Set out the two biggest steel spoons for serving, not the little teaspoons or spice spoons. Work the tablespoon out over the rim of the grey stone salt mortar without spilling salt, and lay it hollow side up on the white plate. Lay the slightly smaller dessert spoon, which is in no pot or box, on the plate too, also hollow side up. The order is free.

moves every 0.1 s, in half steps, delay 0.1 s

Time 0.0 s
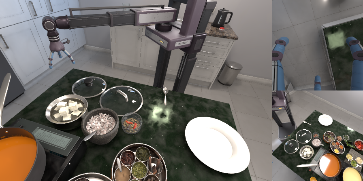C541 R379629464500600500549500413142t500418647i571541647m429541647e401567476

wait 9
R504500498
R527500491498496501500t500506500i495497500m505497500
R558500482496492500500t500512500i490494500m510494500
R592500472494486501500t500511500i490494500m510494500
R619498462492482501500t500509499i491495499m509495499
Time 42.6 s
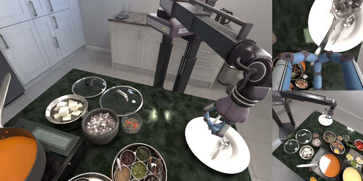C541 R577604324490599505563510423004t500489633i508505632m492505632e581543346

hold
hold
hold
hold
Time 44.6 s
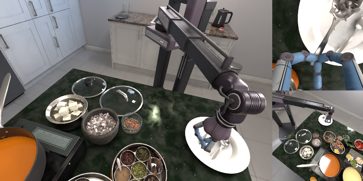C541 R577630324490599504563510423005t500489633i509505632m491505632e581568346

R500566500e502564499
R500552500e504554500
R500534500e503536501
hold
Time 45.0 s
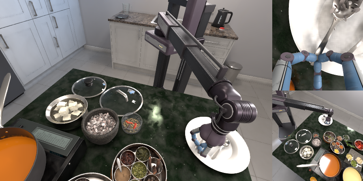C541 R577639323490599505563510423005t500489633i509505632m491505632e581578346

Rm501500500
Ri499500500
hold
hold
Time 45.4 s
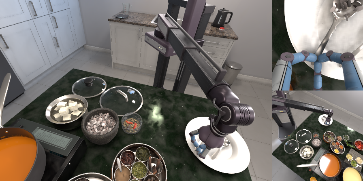C541 R577641323489599505563510423005t500489632i509505632m492505632e581580345

hold
hold
Ri501500500m499500500
hold
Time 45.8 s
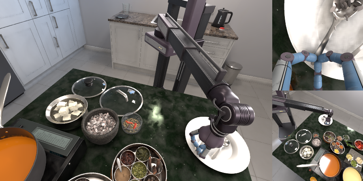C541 R577641323489599505563510423004t500489632i508505632m492505632e581580345

Rt500497500i504502501m496502501
Rt500492500i508505501m492504501
Rt500489501i510506501m490505501
Rt500491500
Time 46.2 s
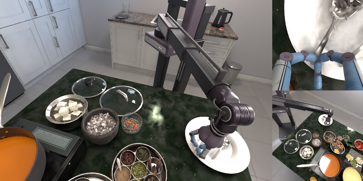C541 R577641323489599505563510423011t500486632i511506632m489507632e581580345

Rt500494500
Rt500496500
Rt500498500
hold
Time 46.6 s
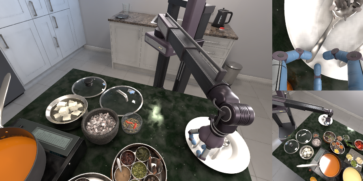C541 R577641323490599505563510423029t500476633i519511633m481511633e581580345

hold
Rt500502500
hold
Rt500502500
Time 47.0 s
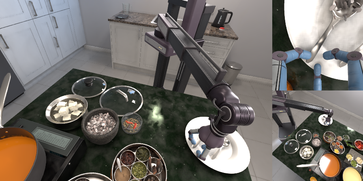C541 R577641323490599505563510423030t500476633i519511633m481511633e581580345

hold
hold
hold
hold
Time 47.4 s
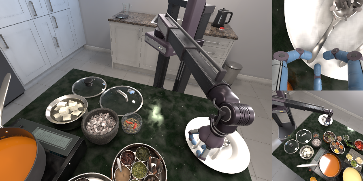C541 R577641323490599505563510423028t500478633i519511633m481511633e581580345

hold
hold
R499490503e501490502
R499474503e501474502
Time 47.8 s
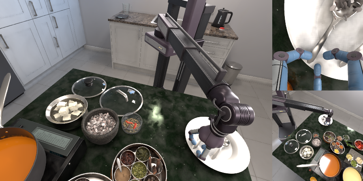C541 R577641323490599505563510423028t500478633i519511633m481511633e581580345

R498452501e503458501
R500434500e504444498
R500426500e504438498
R500422500e504436498
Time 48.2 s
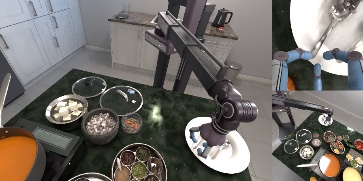C541 R577636324489599505563511423028t500478633i519511633m481511633e581575346

R500424500e502436499
R500428500e500436500
R500442500e499442503
R500460500
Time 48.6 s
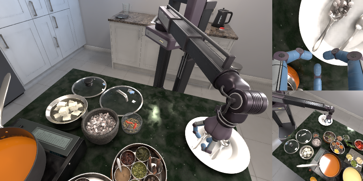C541 R577626324489599505563511423028t500478633i519511633m481511633e581565345

hold
hold
hold
hold
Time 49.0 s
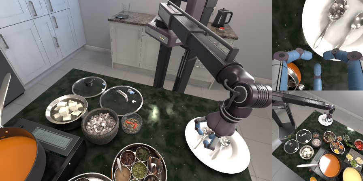C541 R577621324490599505563510423028t500478633i519511633m481511633e581560346

hold
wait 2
R498502527490500498500
R495502554479500496500
R493498590466498493500
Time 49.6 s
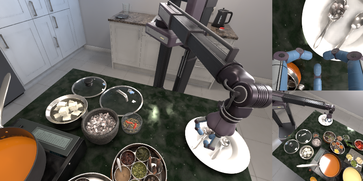C541 R577622324490599504563510423028t500478633i519511633m481511633e581560346

R491492612459498489500
R490488626453498487500
R490482630451498488500
R491474632450498489500
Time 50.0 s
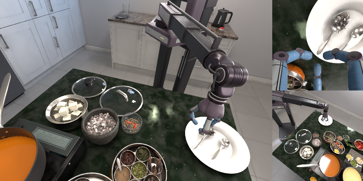C541 R576621338494599485564492423028t500478633i519511633m481511633e577560372

R492468629450498489500
R493468612457498490500
R494472587466498491500
R497480554
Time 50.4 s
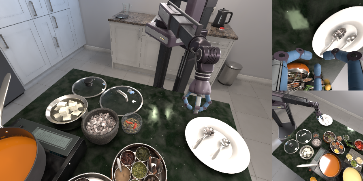C541 R575617357500592460563469429028t500478633i519511633m481511633e573560406

hold
hold
hold
hold
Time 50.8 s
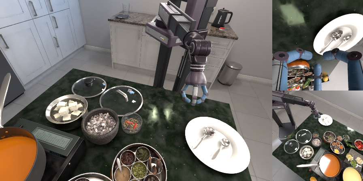C541 R574614363503588452563461433028t500478633i519511633m481511633e571560418

hold
hold
hold
hold
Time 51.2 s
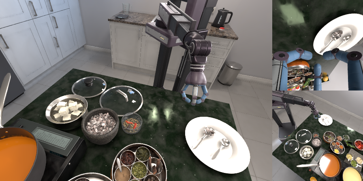C541 R574614363503588452563461433028t500478633i519511633m481511633e571560418

hold
hold
hold
hold
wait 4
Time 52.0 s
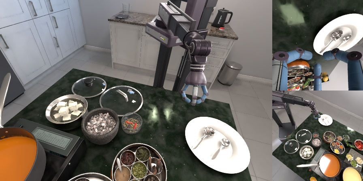C541 R574614363503588452563461433028t500478633i519511633m481511633e571560418

hold
hold
hold
hold
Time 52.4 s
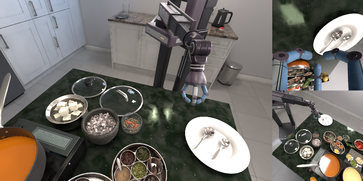C541 R574614363503588452563461433028t500478633i519511633m481511633e571560418

hold
hold
hold
hold
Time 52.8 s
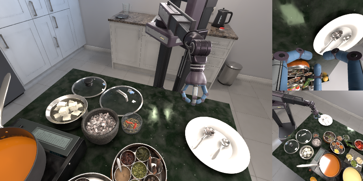C541 R574614363503588452563461433028t500478633i519511633m481511633e571560418

done
